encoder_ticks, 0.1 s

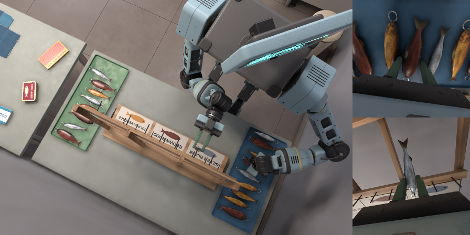R joints 45 -9 -54 125 -45 -73 33, 476 51 357, 99 17 0, -17 99 1, 25. L joints 37 60 -37 122 54 -90 -46, 350 331 20, -2 1 -100, 100 -3 -2, 48. Torso joints 430. Base. Camera 601 25 1447, -15 -11 -98, -59 81 0
2562,1942,1433,3470,1532,1221,2429,25,2470,2727,1629,3434,2664,1021,1520,48,430,0,0,2048

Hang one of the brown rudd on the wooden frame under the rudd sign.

2569,1942,1444,3453,1540,1234,2434,22,2470,2727,1628,3434,2664,1021,1520,38,430,0,0,2048
